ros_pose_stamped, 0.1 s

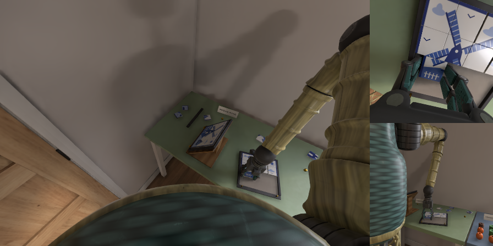R 411 -413 26, 0 0 -100, -40 -92 0, 56. Camera 126 -11 883, 63 -8 -77, -12 -99 0
pose: {position: {x: 0.4112, y: -0.4134, z: 0.0262}, orientation: {x: -0.979, y: 0.204, z: 0.000, w: 0.001}}
gripper: {position: 0.0564}

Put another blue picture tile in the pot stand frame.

pose: {position: {x: 0.4103, y: -0.4137, z: 0.0288}, orientation: {x: -0.979, y: 0.204, z: -0.005, w: 0.019}}
gripper: {position: 0.0646}
